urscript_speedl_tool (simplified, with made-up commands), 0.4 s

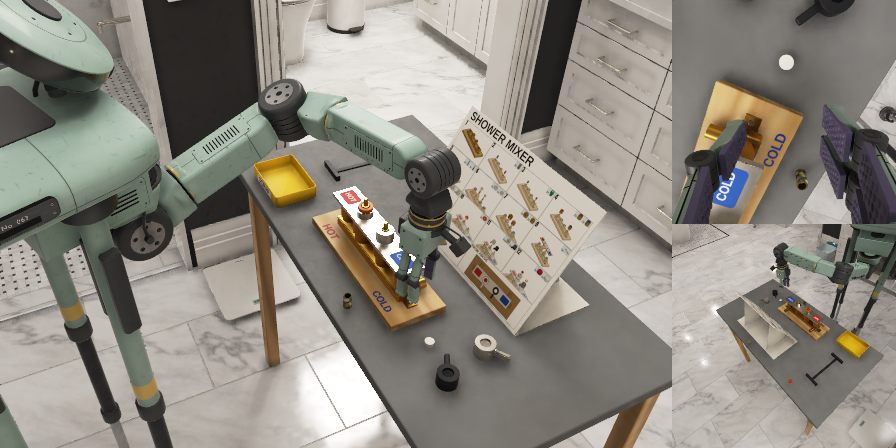R 153 876 886, -1 100 0, -65 -1 -76, 59. Base. Camera 1022, 0 64 77, 100 0 0

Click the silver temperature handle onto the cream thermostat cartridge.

speedl(in_tool([0.224, -0.077, 0.100, 0.00, 0.00, -0.31]), a=5)
rq_move(118)
set_base([0.000, 0.000, 0.000])
